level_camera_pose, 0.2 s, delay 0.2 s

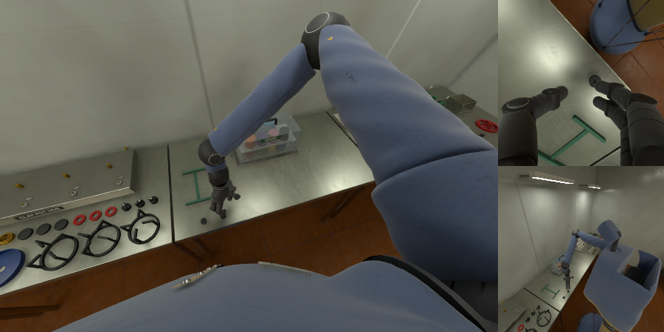R -113 794 351, -1 100 -1, -53 -1 -85, 44, tips 0 -34 176, 15 32 178, -15 33 178. Base. Head -2 54. Camera 882, 0 81 58, 100 0 0
R472698338499600499447499415044t500500500i500500500m500500500 B500500500 E500500

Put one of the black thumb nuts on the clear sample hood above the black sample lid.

R468708330500600499461499408044m500499500
